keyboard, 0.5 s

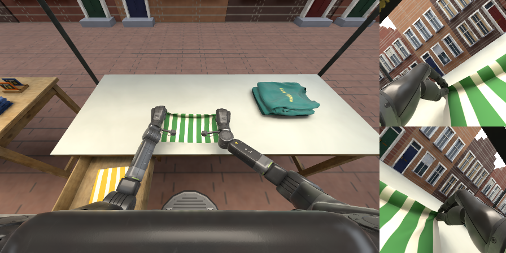R 171 589 516, 6 69 72, 5 -72 69, 0, tips 15 41 125, 19 53 126, 2 47 126, -12 47 121, -28 50 109. L -153 587 532, 6 69 72, -5 72 -69, 0, tips 15 -36 125, 20 -51 126, 9 -51 127, -13 -47 121, -27 -49 109. Base. Head 0 54. Camera 1445, 0 81 58, 100 0 0

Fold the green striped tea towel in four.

R> r7 s3 i9 l1 L> r6 s3 i8 l1
